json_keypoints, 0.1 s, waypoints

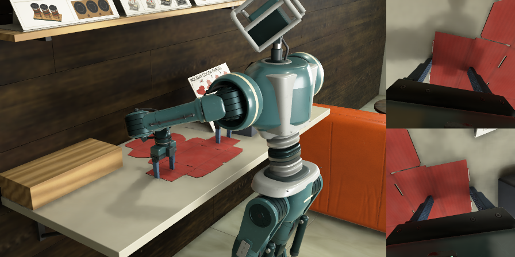R 483 -314 14, 0 3 -100, 9 -100 -3, 87. L 447 131 14, 1 -2 -100, 8 -100 2, 86. Base. Camera -779 1362 830, 62 -71 -34, -76 -65 -1
{"right": {"points": [483.2, -317.8, 133.5, 478.0, -261.1, 15.0, 487.6, -367.7, 12.0]}, "left": {"points": [445.8, 133.7, 133.6, 451.4, 78.0, 14.9, 442.9, 183.8, 12.3]}, "base": [0.0, 0.0, 0.000]}

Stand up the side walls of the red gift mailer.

{"right": {"points": [480.0, -307.9, 127.4, 474.9, -251.5, 9.4, 485.3, -355.7, 5.6]}, "left": {"points": [446.5, 140.4, 128.4, 451.7, 84.4, 10.2, 443.4, 188.8, 6.8]}, "base": [-0.1, -0.1, 0.000]}
